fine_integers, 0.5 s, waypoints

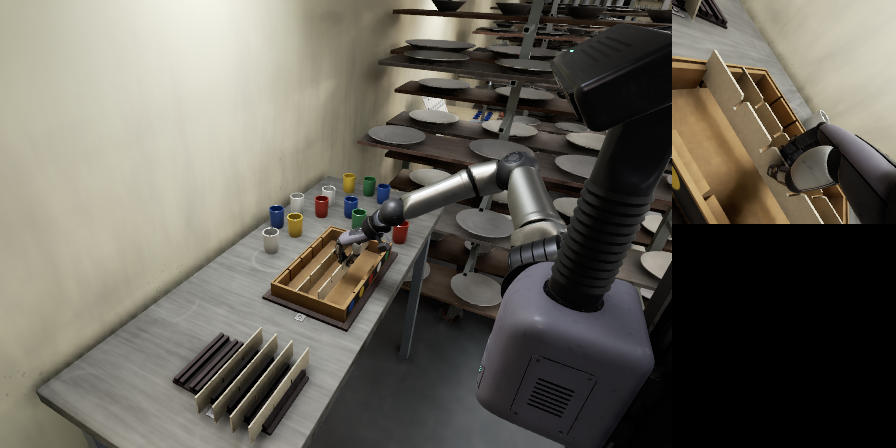R 510 -313 61, 7 1 -100, 97 22 7, 0, tips 13 34 104, 17 47 105, 4 45 103, -11 45 101. Base. Camera 150 493 696, 38 -77 -50, -89 -46 4
51007,-31259,6061,19272,24209,841,0,1333,3443,10369,1739,4744,10499,392,4489,10302,-1054,4486,10134,0,0,0

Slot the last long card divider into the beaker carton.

51035,-31273,3774,19435,24161,990,37,1367,4015,10170,1717,4372,10377,404,4322,10184,-1048,4521,10145,-7,1,7
